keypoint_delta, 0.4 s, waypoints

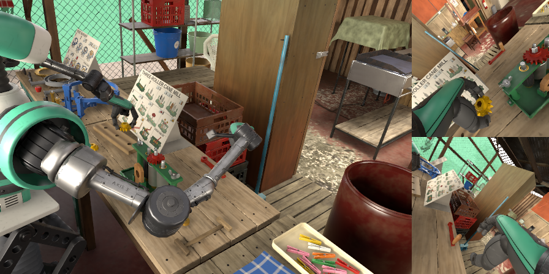R 142 588 987, 1 92 40, 1 -40 92, 48, tips 15 15 124, 23 78 125, 6 78 125, -10 40 66, -21 39 59. L -275 647 1189, 1 100 -1, -89 1 -45, 41, tips 15 -17 124, 23 -74 125, 6 -73 125, -10 -42 56, -22 -42 51. Base. Camera 840, 4 49 87, 100 -8 0

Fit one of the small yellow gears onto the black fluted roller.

R500500500500502496500499504t500500500i500500500m500500500r500500500l500500500 L607482389516499501484500496t501483497i500507499m500508498r500500500l500500500 B500500500
